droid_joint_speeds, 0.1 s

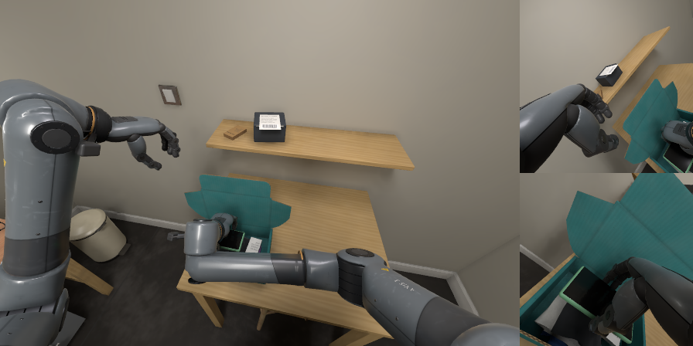R joints 45 7 -77 90 7 -95 97, 481 131 918, 1 -1 -100, 98 -19 2, 65, tips 17 6 124, 27 87 125, 6 87 124, -16 87 121. L joints 23 38 11 134 62 -99 7, 509 231 1231, 17 -12 -98, -81 55 -21, 31, tips 17 -23 123, 26 -71 125, 6 -71 125, -15 -71 121. Torso joints 758. Base. Head 0 42. Camera 134 1 1519, 74 0 -67, 0 -100 0

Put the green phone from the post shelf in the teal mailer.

[-0.01, -0.10, -0.08, -0.29, -0.03, 0.20, 0.06, 0.48, 0.000, 0.000, 0.000, 0.000, 0.000, 0.000, 0.000, 0.000, 0.000, 0.000, 0.000, 0.000, 0.00, 0.00, 0.01, 0.00, 0.00, 0.00, 0.00, 0.67, 0.000, 0.000, 0.000, 0.000, 0.000, 0.000, 0.000, 0.000, 0.000, 0.000, 0.000, 0.000, -0.001, 0.000, 0.000, 0.00, 0.00, 0.00]
